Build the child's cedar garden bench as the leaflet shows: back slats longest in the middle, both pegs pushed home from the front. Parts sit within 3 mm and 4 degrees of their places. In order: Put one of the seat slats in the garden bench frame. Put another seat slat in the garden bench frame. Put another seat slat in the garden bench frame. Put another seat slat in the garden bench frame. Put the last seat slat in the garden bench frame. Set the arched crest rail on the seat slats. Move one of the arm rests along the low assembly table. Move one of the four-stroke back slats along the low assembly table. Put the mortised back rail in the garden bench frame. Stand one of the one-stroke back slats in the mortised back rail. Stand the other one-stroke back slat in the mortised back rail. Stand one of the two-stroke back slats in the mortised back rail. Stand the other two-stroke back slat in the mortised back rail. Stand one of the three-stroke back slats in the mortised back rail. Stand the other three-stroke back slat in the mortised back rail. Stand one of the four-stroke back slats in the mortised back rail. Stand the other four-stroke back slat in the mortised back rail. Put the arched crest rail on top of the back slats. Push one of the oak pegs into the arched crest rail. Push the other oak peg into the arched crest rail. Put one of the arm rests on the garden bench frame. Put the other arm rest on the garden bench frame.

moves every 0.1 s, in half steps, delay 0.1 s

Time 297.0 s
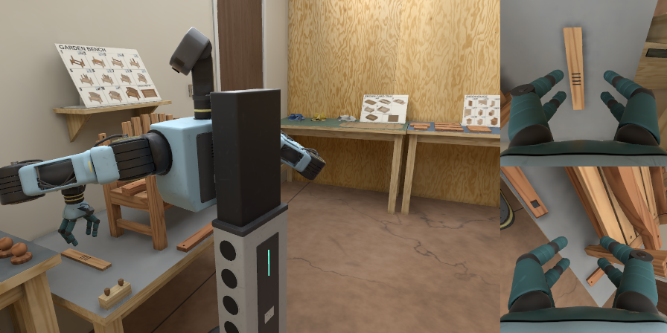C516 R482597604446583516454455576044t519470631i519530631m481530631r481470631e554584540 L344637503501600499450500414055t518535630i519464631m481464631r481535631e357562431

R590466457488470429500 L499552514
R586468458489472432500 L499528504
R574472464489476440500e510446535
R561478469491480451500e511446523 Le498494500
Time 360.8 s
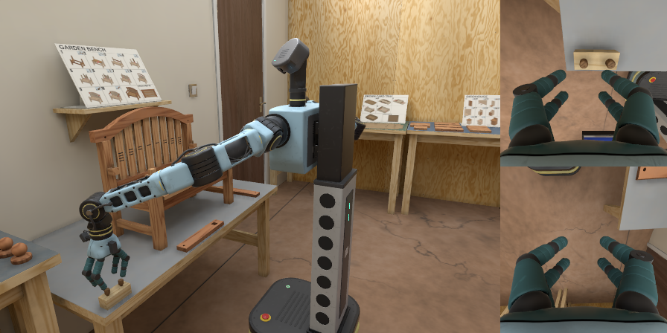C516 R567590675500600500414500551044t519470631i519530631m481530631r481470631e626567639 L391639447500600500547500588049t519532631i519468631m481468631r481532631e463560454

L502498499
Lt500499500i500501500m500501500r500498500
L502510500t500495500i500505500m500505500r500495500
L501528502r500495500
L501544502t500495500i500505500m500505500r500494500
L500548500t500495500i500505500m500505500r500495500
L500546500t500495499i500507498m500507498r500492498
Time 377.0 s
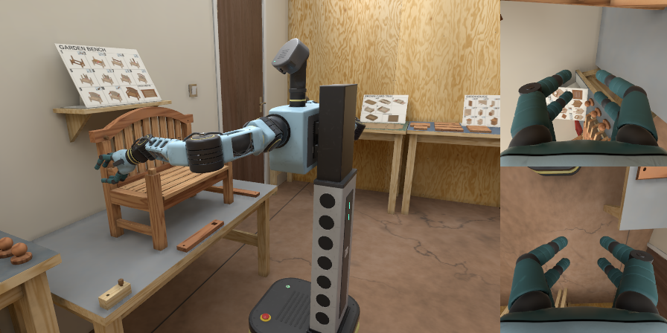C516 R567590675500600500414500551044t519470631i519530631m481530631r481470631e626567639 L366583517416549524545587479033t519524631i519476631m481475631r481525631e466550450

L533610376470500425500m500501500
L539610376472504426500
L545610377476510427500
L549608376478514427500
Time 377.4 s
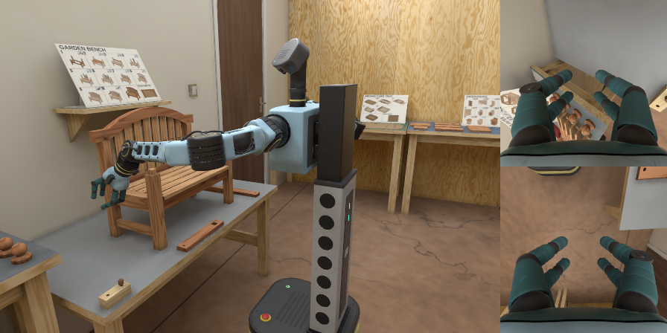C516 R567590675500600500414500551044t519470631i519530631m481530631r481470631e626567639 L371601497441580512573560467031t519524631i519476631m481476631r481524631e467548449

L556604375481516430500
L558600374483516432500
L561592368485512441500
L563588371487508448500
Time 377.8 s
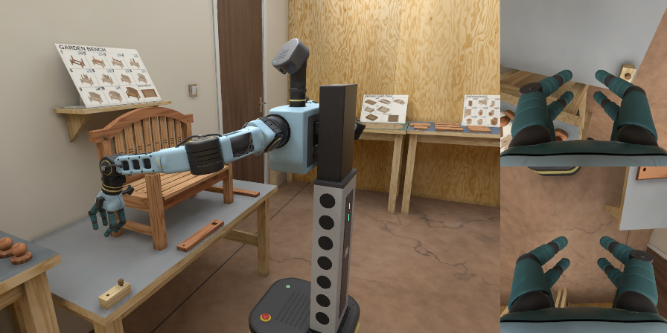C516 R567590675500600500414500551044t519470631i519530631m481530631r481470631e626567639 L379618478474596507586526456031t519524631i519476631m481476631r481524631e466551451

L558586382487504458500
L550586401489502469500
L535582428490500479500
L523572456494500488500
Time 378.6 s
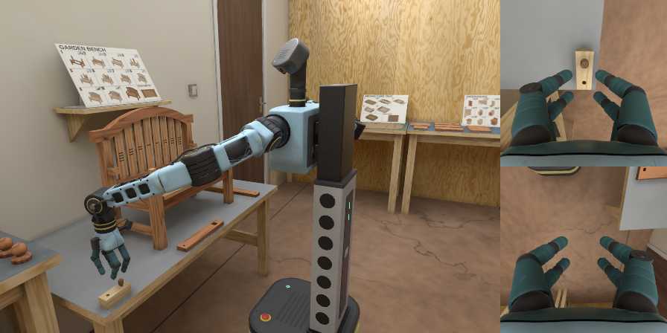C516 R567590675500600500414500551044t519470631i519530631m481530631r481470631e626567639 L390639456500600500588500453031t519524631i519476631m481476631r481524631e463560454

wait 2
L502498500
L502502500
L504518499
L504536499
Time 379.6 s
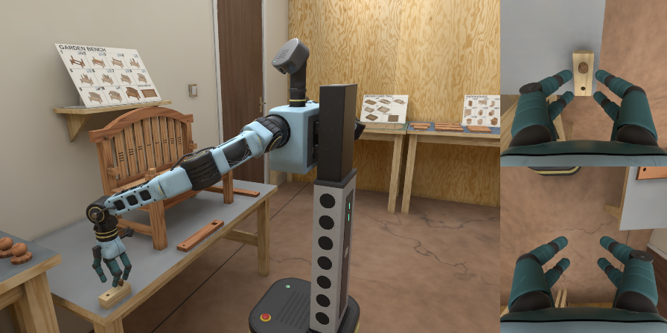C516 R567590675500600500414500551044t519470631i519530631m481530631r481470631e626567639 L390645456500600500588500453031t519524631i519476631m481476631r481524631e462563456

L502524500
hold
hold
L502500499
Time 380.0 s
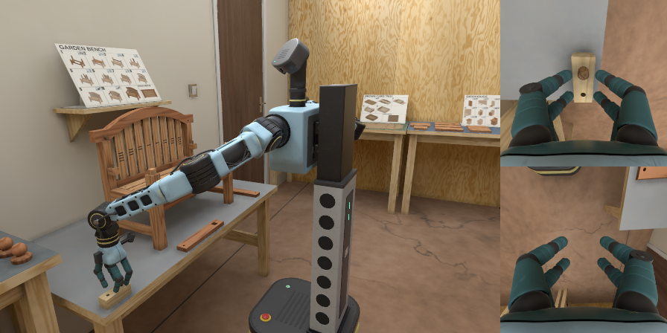C516 R567590675500600500414500551044t519470631i519530631m481530631r481470631e626567639 L390650456500600500588500452031t519524631i519476631m481476631r481524631e461566458

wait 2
Lt500495500i500505500m500505500r500495500
hold
Lt500495500i500505500r500495500
Lt500495500i500505500m500505500r500495500
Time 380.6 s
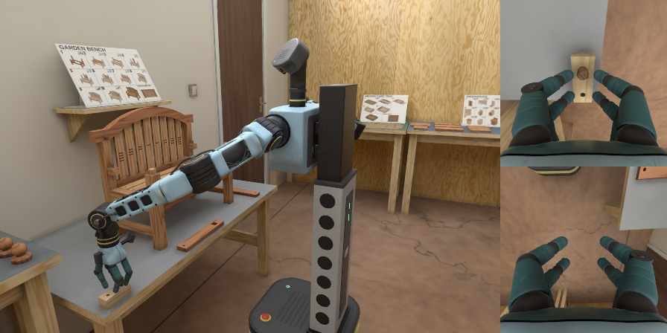C516 R567590675500600500414500551044t519470631i519530631m481530631r481470631e626567639 L391650456500600500588500453025t519520631i519479631m481479631r481521631e461566458

Lt500495500i500505500m500505500r500495500
Lt500495500i500505500r500495500
Lt500495500i500505500m500505500r500495500
Lt499500500i500500499m500505500r500495500
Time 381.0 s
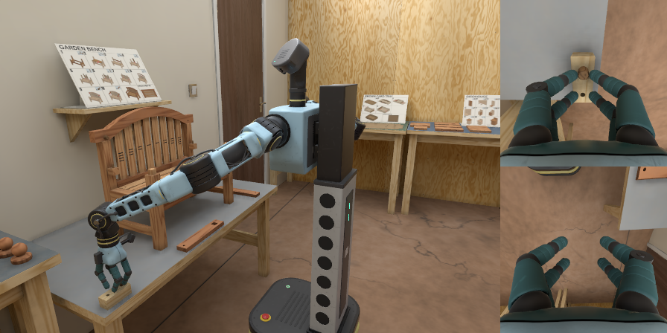C516 R567590675500600500414500551044t519470631i519530631m481530631r481470631e626567639 L391650456500600500588500453014t519515631i519484631m481485631r481515631e461566458

Lt500501500i500500499r500495500
Lm500505500r500495500
Lm500505500r500495500
Li500499500m500505500r500495500
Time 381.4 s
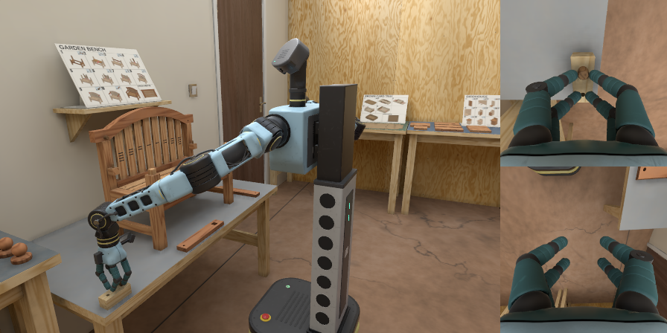C516 R567590675500600500414500551044t519470631i519530631m481530631r481470631e626567639 L391650456500600500588500453015t519515631i519484631m481489631r481510631e461566458

Lm500505500r500496500
Lt500494498i500506498m500506497r500494497
Lt500489496i500514495m500513493r500487493
Lt500486494i500520492m500518489r500481489
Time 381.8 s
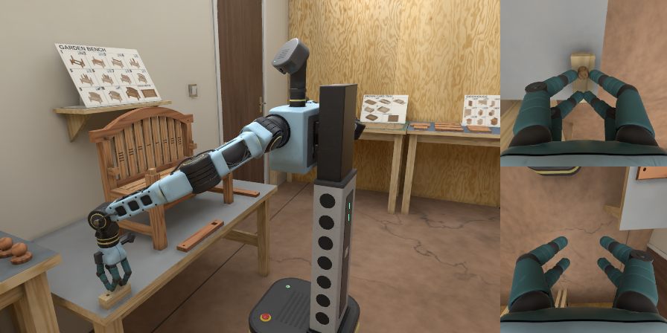C516 R567590675500600500414500551044t519470631i519530631m481530631r481470631e626567639 L391650456500600500588500453014t519514631i519484631m481493631r481507632e461566458

L502486500m500517490
L502464500
L502440500
L501422504
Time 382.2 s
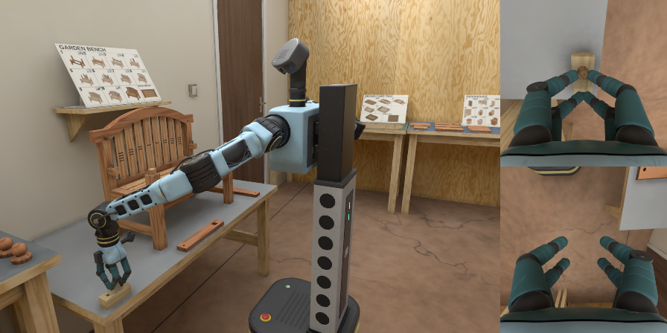C516 R566590675500600500414500551044t519470631i519530631m481530631r481470631e626567639 L391649456500600500588500453010t519512630i519486630m481495630r481505630e461565457

L498408516495508503500
L497394540486520507500
L494386569477534511500
L492386595468546515500
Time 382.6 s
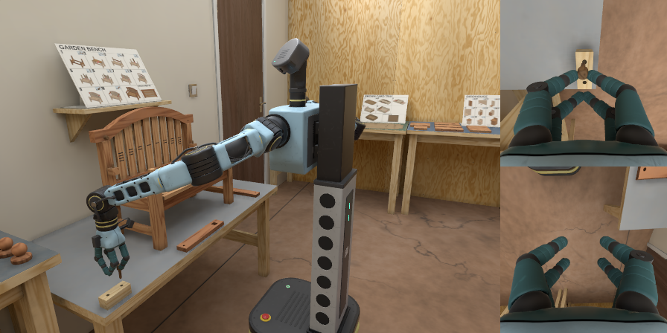C516 R567590675500600500414500551044t519470631i519530631m481530631r481470631e626567639 L390636458499600497586500450010t519512630i519486630m481495630r481505630e464558453

L491390611461554518500
L488394621459560519500
L486394624458562523500
L486394624457562525500e471514526
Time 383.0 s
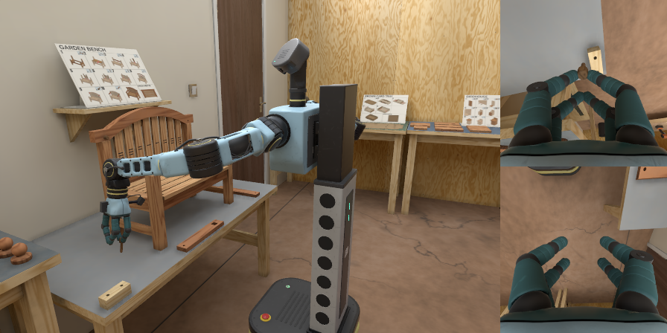C516 R567590675500600500414500551044t519470631i519530631m481530631r481470631e626567639 L389619473487597481571495429010t519512630i519486630m481495630r481505630e464554452

L486390624459560527500
L488386624458560529500
L488382624460560532500
L488380622462560532500
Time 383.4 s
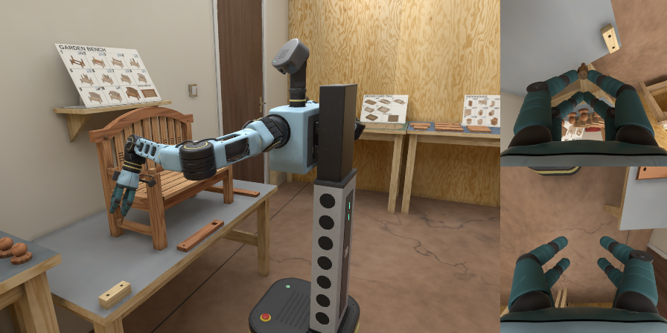C516 R567590675500600500414500551044t519470631i519530631m481530631r481470631e626568639 L386603491466588468546485412010t519512630i519486630m481495630r481505630e460556456

L486380622462560532500t500490496i500519491
L487380618464560533500
L488386612466556533500
L491394601468552530500
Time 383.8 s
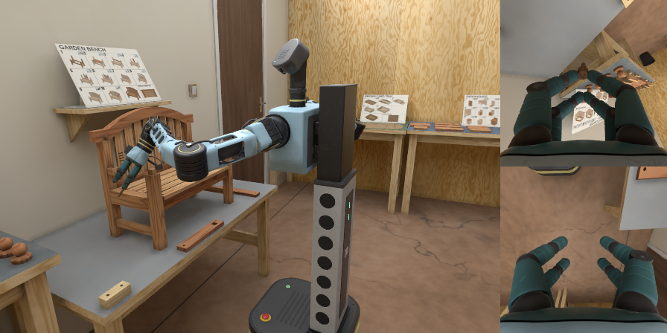C516 R567590675500600500414500551044t519470631i519530631m481530631r481470631e626568639 L383584510442574466520472406010t519512630i519486630m481495630r481505630e453559464

L492408586473546527500
L493420574478540524500
L493440556483530519500
L496462534
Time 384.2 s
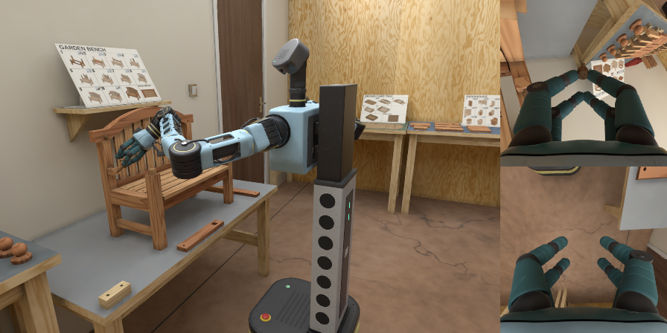C516 R567590675500600500414500551044t519470631i519530631m481530631r481470631e626568639 L381569524424560473501460408010t519512630i519486630m481495630r481505630e449558471

hold
hold
L502498500500502502500
hold
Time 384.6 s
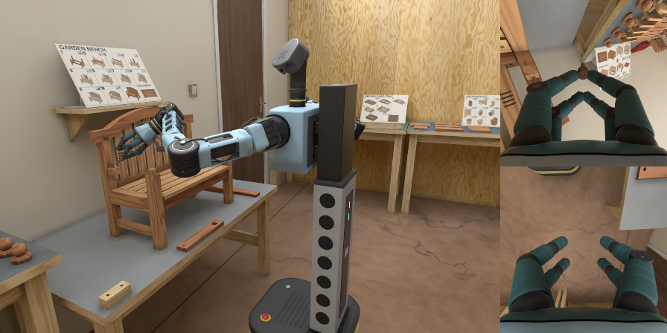C516 R567590675500600500414500551044t519470631i519530631m481530631r481470631e626568639 L381564529420555477496456410010t519512630i519486630m481495630r481505630e448558473

hold
hold
B500497495
B498488482
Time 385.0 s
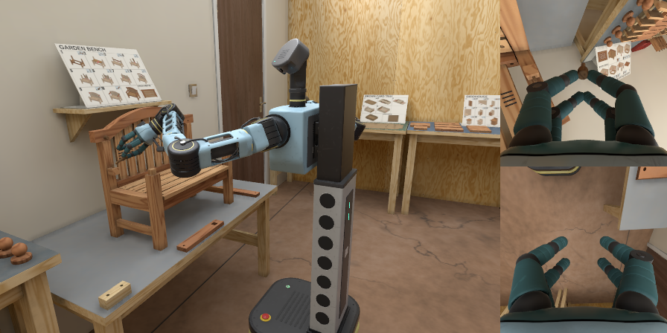C516 R567590675500600500414500551044t519470631i519530631m481530631r481470631e626568639 L381564529419554477496456410010t519512630i519486630m481495630r481505630e448558473

B495475463
B493465447
B492459438
B492460439
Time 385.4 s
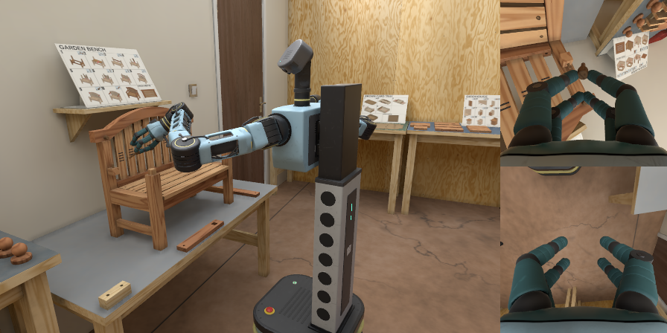C516 R588590681500600500421500561044t519470631i519530631m481530631r481470631e639568638 L387564557417554487485456411010t519512630i519486630m481495630r481505630e447558489

B493465447
B495476463
B498489482
L494502492
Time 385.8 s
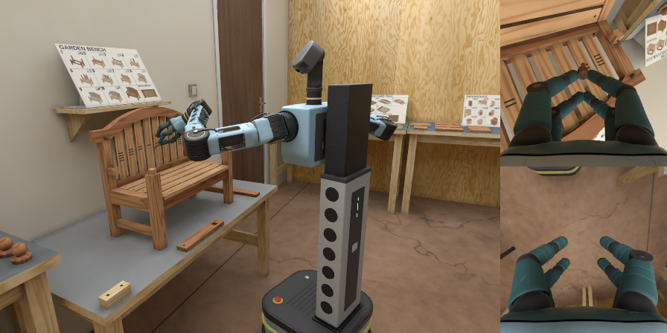C516 R616591685499600500429500571044t519470631i519530631m481530631r481470631e662568635 L400564589416554497474455414010t519512630i519486630m481495630r481505630e450558516

hold
hold
hold
hold
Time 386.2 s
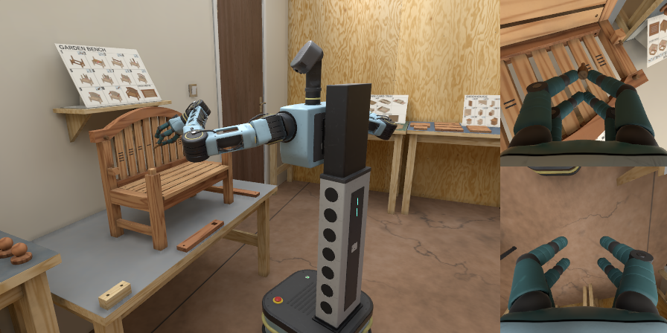C516 R614590684500600500429500571044t519470631i519530631m481530631r481470631e663568634 L398564588416554498474456414010t519512630i519486630m481495630r481505630e450558517

hold
hold
L504498517494504507500
L511496542489508514500
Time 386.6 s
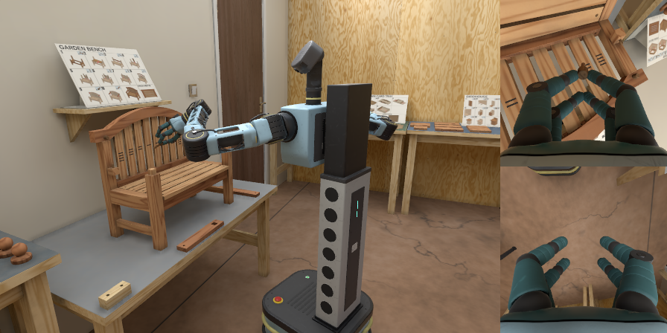C516 R615590684500600500429500571044t519470631i519530631m481530631r481470631e663568634 L398564588416554498474456414010t519512630i519486630m481495630r481505630e450558517

L521496570481514520500
L526494590475518527500
L533494612468524534500
L541492633462528540500
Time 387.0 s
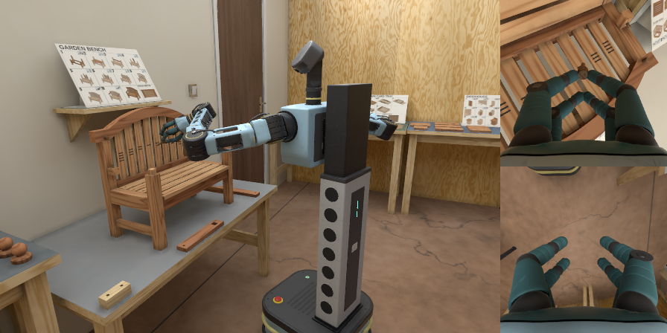C516 R615590684500600500429500571044t519470631i519530631m481530631r481470631e663568634 L401563599411545499473445421010t519512630i519486630m481495630r481505630e449559524

L550490645457532545500
L559488653454536547500
L567488653452538546500
L574486651453540544500e519486603
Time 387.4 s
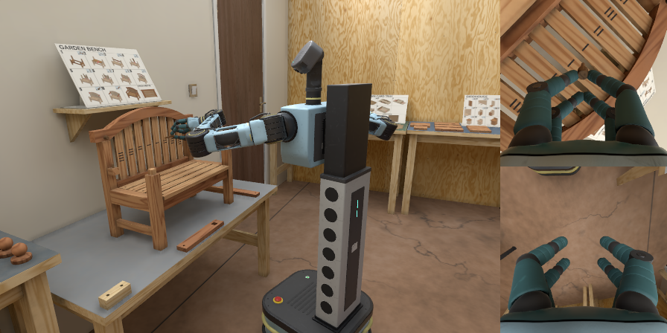C516 R615590684500600500429500571044t519470631i519530631m481530631r481470631e663568634 L408562621403524506477423441010t519512630i519486630m481495630r481505630e449561541

L584486643451540542500e521480593
L592484636450542538500
L599484630447542535500
L598484625448542531500
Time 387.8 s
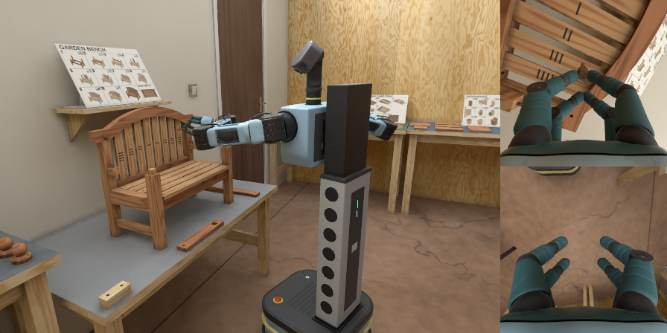C516 R615590684500600500429500571044t519470631i519530631m481530631r481470631e663568634 L419560641402508520485408464010t519512630i519486630m481495630r481505630e452558557

L579484619450538528500
L555486609458534523500
L518490588470526516500
L491494566481518510500
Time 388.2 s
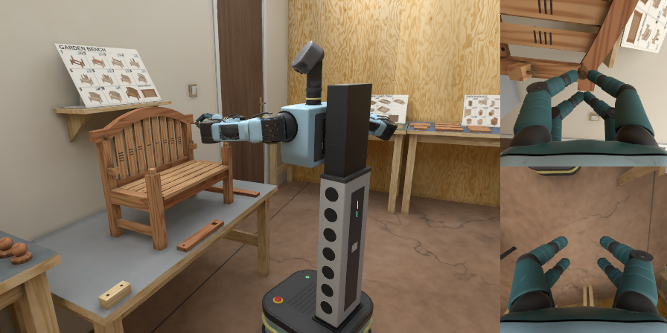C516 R615590685500600500429500571044t519470631i519530631m481530631r481470631e663568634 L433557663408500540497400494010t519512630i519486630m481495630r481505630e457555568

L481496539
Li500520490
hold
hold
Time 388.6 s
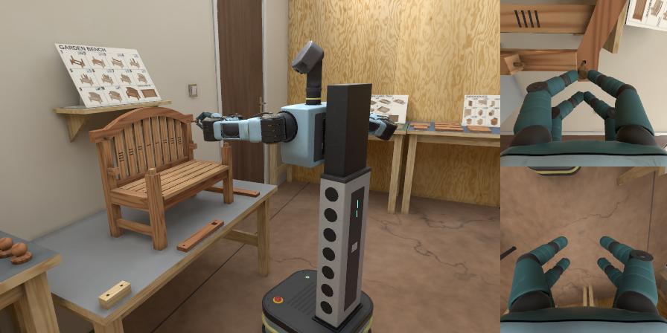C516 R615590685500600500429500571044t519470631i519530631m481530631r481470631e663568634 L431556670410500545500400500010t519512630i519486630m481495630r481505630e459553572

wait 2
L494498499
L492498500
L487498503
L487498503
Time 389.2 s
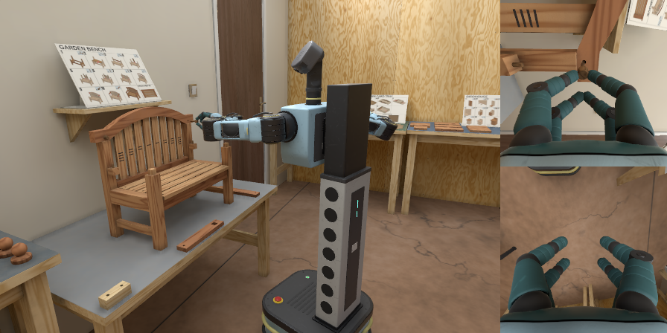C516 R615590684500600500429500571044t519470631i519530631m481530631r481470631e663568634 L430556670411500545500400500010t519512630i519486630m481495630r481505630e459553572

L487498503
L487498503
L488498506
L487498505
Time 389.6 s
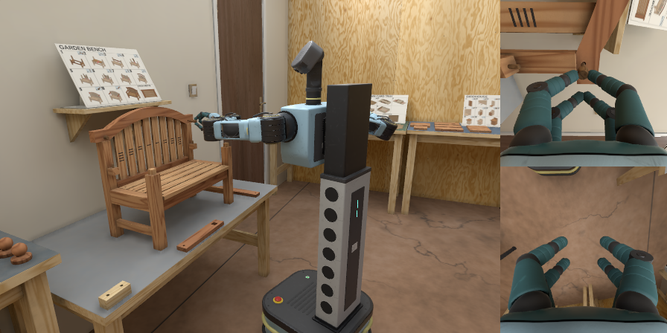C516 R615590685500600500429500571044t519470631i519530631m481530631r481470631e663568634 L428556671411500545500400500010t519512630i519486630m481495630r481505630e459553572

L487498505
L487498503
L487498503
L487500503
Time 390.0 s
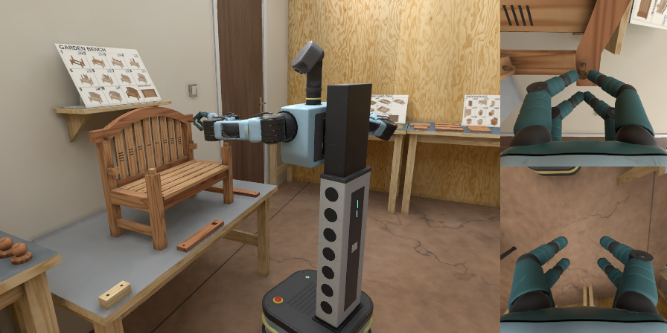C516 R615590685500600500429500571044t519470631i519530631m481530631r481470631e663568634 L426556673411500545500400500010t519512630i519486630m481495630r481505630e460553573

L487500503
L487500503
L487498503
L487498503
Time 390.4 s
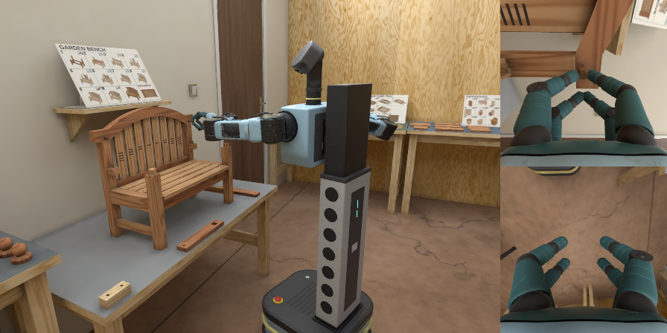C516 R615590684500600500429500571044t519470631i519530631m481530631r481470631e663568634 L424556674411500545500400500010t519512630i519486630m481495630r481505630e460553573

L485498505
L487498505
L487498505
L487500503
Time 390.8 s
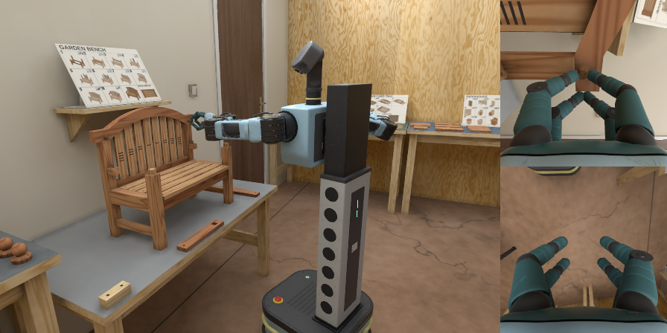C516 R615590684500600500429500571044t519470631i519530631m481530631r481470631e663568634 L422556675411500545500400500010t519512630i519486630m481495630r481505630e461553574

hold
hold
hold
hold
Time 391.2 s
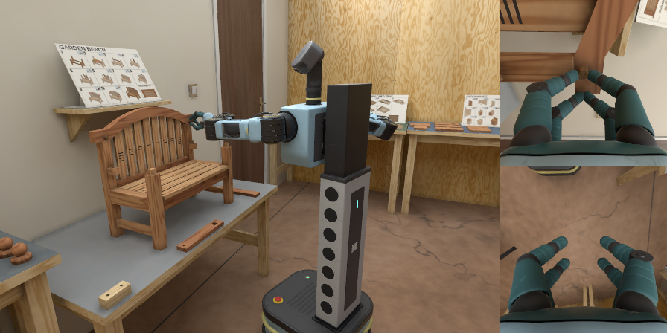C516 R615590684500600500429500571044t519470631i519530631m481530631r481470631e663568634 L420556676411500545500400500010t519512630i519486630m481495630r481505630e461553575

Lt500495498i500510496m500509496r500491496
Lt500499500i500499500m500499500r500499500
Lt500502500i500498500m500498500r500502500
Lt500504500i500496500m500496500r500504500
Lt500506500i500494500m500491500r500511500
Lt500506500m500491500r500511500
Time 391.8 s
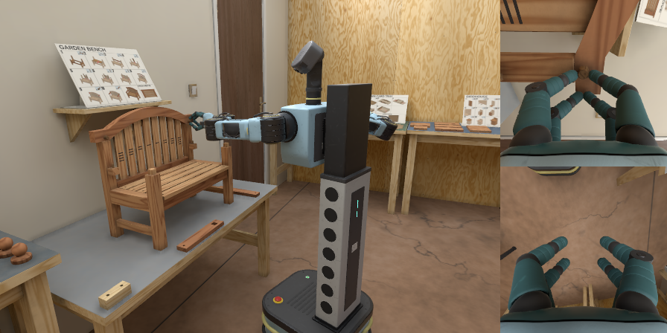C516 R615590685500600500429500571044t519470631i519530631m481530631r481470631e663568634 L420556676411500545500400500015t519515631i519484630m481492630r481507631e461553575

Lt500502500i500498501m500492500
Li500501501
L508498494
L517498488
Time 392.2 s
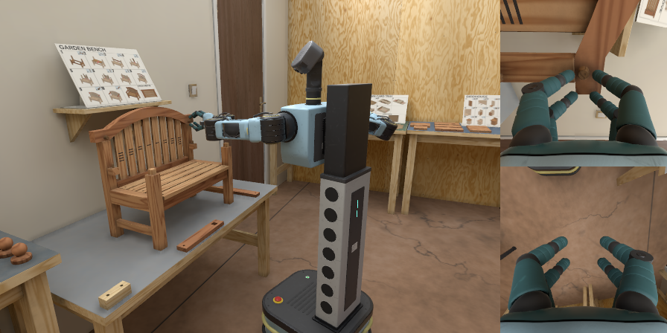C516 R615590684500600500429500571044t519470631i519530631m481530631r481470631e663568634 L420556676411500545500400500023t519519631i519480631m481483631r481518631e461553575

L526498484
L533498481
L529498482e494494490
L520498486
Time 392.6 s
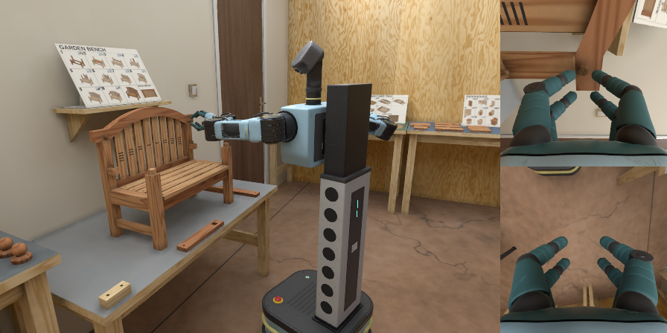C516 R615590684500600500429500571044t519470631i519530631m481530631r481470631e663568634 L423556674411500545500400500022t519519631i519481631m481482631r481518631e460553573

hold
hold
hold
hold
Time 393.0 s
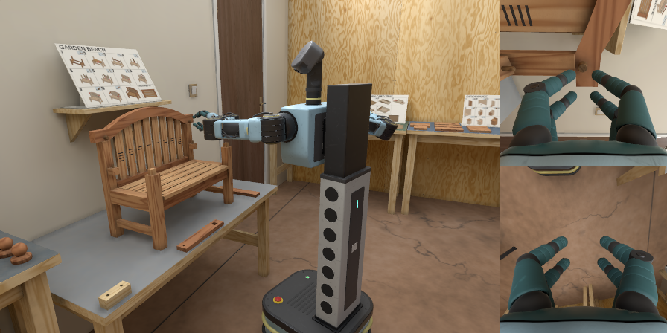C516 R615590685500600500429500571044t519470631i519530631m481530631r481470631e663568634 L426556673411500545500400500022t519519631i519481631m481482631r481518631e460553573

Lt500496501i500505500m500504501r500495500
hold
Lt500496500i500505500m500504500
Lt500494500i500505500m500505500r500495500
Lt500494500i500505500m500506500r500495500
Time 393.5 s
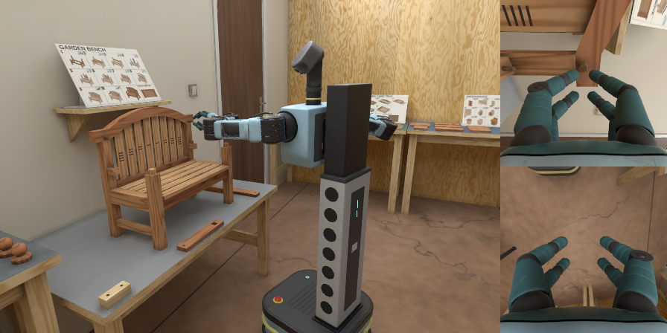C516 R615590684500600500429500571044t519470631i519530631m481530631r481470631e663568634 L426556673411500545500400500013t519515631i519486631m481485631r481514631e460553573

Lt500495500i500505500r500495500
Lt500494500i500505500m500505500r500495500
Lt500494500i500505500m500506500r500495500
L499498498i500505500r500495500
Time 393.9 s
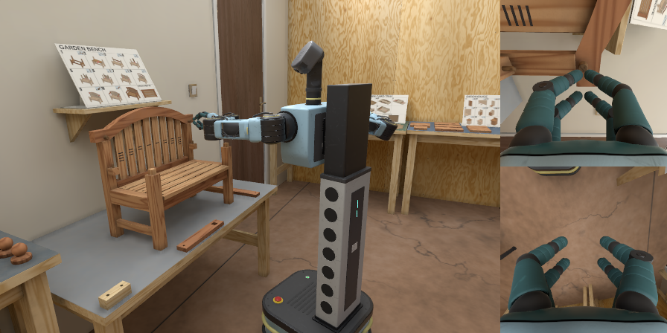C516 R615590684500600500429500571044t519470631i519530631m481530631r481470631e663568634 L426556673411500545500400500000t519507631i519492631m481491631r481508631e460553573

L496498499t500497498i500506498m500505498r500495498
L494498501t500495498i500507497m500507497r500494498
L492500500i500507497
L490500500i500507497r500494497
